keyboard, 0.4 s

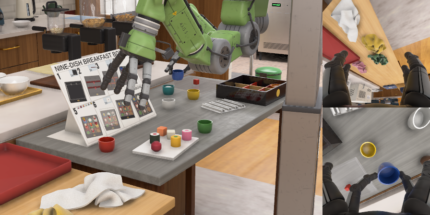R 106 521 2335, -5 100 0, -90 -4 -43, 126, tips 18 -99 131, 18 104 128, -18 64 148, -18 -3 143. L -91 319 1195, -34 93 -16, 43 0 -90, 126, tips 18 74 147, 18 -74 147, -18 -74 147, -18 74 147. Base. Camera 642, 0 28 96, 100 0 0

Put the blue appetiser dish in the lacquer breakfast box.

R> d110 e8
